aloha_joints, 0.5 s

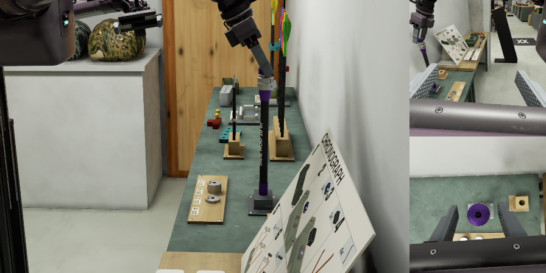R joints 104 48 -92 94 -78 -11 -44, 618 -236 334, 47 -2 -88, -3 -100 0, 56. L joints -48 54 48 139 -50 52 -138, 297 156 382, 9 -99 -7, -99 -8 -14, 110. Torso joints 779. Base. Camera 478 -1564 583, 0 96 -29, 100 0 -1
[-0.844, 0.938, 0.840, 2.432, -0.872, 0.916, -2.408, 1.00, 1.808, 0.832, -1.610, 1.636, -1.361, -0.199, -0.762, 0.51, 0.779, 0.000, 0.000, 0.000]

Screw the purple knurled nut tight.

[-0.846, 0.937, 0.840, 2.431, -0.874, 0.917, -2.411, 1.00, 1.970, 0.558, -1.892, 1.220, -1.472, 0.262, -0.904, 0.51, 0.780, 0.000, 0.000, 0.000]
